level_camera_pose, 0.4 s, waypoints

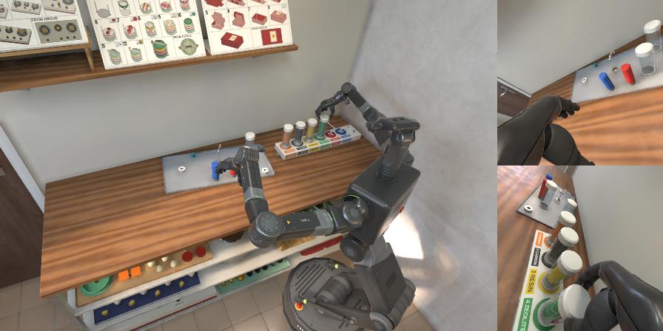R 519 1044 1609, 0 100 -1, -100 0 8, 50, tips 16 11 124, 24 76 126, 6 76 125, -10 43 56, -22 42 51. L -33 955 963, 0 100 0, 70 0 -71, 96, tips 15 12 123, 21 -106 124, 4 -106 125, -13 -107 122, -28 -104 102. Base. Camera 2064, 3 68 74, 100 -4 0
R630761652500600499400500508050t500500500i500500500m500500500r500500500l500500500 L492739491500600500570500429096t500500500i500500500m500500500r500500500l500500500 B500500500

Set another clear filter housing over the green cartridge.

R630762653500600499412500547035t500523497i499489498m500490498r500499500l501499501
